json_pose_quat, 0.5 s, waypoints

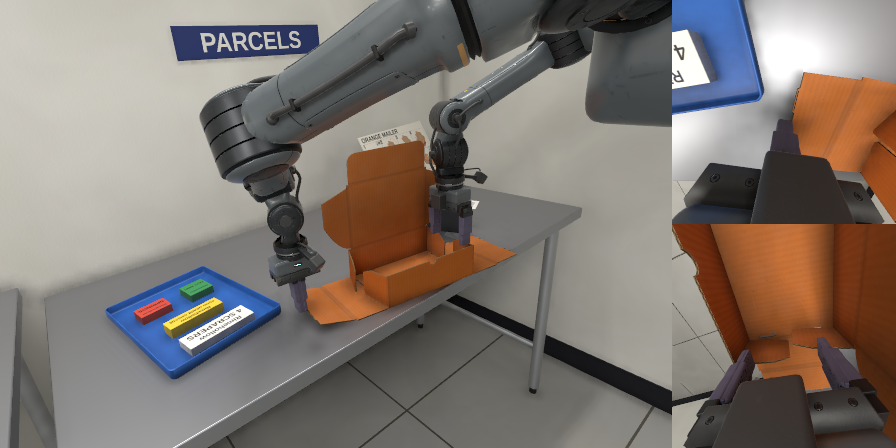R 487 -100 86, -2 -1 -100, 100 -4 -2, 90. L 521 313 31, 0 -3 -100, -5 -100 3, 0. Base. Camera -153 585 490, 81 -46 -36, -52 -85 -9
{"right": {"position": [0.487, -0.100, 0.086], "rotation": [0.004, -0.721, -0.693, 0.008], "gripper": 0.090}, "left": {"position": [0.521, 0.313, 0.031], "rotation": [0.013, 1.000, -0.026, 0.000], "gripper": 0.000}, "base": [0.000, 0.000, 0.000]}

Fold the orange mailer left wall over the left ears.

{"right": {"position": [0.484, -0.100, 0.077], "rotation": [0.005, -0.722, -0.692, 0.007]}, "left": {"position": [0.518, 0.284, 0.067], "rotation": [0.172, 0.985, -0.026, -0.003]}}
